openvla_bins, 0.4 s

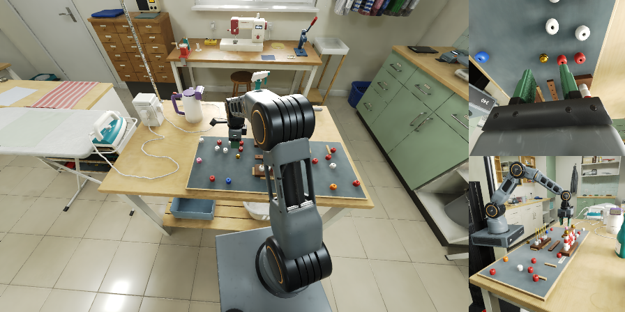R 6 -66 778, 1 64 77, 7 -77 63, 44. Base. Camera 672, 0 -63 -77

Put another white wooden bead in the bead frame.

93 138 166 128 128 128 119 128 128 128
